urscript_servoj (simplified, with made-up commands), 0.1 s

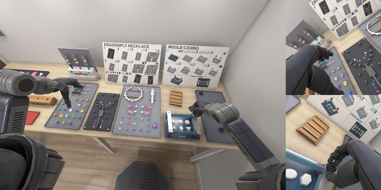R joints 85 48 -100 114 27 -68 37, 445 -272 84, 0 1 -100, 100 -9 0, 18, tips 15 31 124, 24 63 125, 6 64 125, -10 43 56, -22 42 51. L joints 89 53 -62 119 58 -92 9, 404 368 230, 0 0 -100, -100 0 0, 96, tips 15 12 123, 21 -106 124, 4 -106 125, -13 -107 122, -28 -104 102. Torso joints 661. Base. Camera 107 7 664, 60 5 -80, 9 -100 0
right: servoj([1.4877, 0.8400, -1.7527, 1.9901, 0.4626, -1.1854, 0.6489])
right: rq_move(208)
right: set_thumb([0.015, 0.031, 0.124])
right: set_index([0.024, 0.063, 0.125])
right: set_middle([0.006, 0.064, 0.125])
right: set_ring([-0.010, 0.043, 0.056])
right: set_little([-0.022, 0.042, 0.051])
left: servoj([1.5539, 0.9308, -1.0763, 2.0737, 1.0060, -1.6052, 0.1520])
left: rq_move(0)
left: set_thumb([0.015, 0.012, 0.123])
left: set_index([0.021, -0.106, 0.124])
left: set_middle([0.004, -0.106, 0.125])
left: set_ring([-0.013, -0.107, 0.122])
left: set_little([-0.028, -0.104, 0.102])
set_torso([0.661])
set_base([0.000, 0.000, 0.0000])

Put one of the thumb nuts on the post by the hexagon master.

right: servoj([1.3080, 0.6569, -1.6474, 1.9890, 0.1103, -1.5485, 1.0663])
right: rq_move(247)
right: set_thumb([0.017, 0.042, 0.121])
right: set_index([0.022, 0.054, 0.123])
right: set_middle([0.006, 0.056, 0.122])
right: set_ring([-0.011, 0.043, 0.056])
left: servoj([1.5537, 0.9305, -1.0765, 2.0728, 1.0058, -1.6045, 0.1515])
set_base([0.000, 0.000, 0.0004])
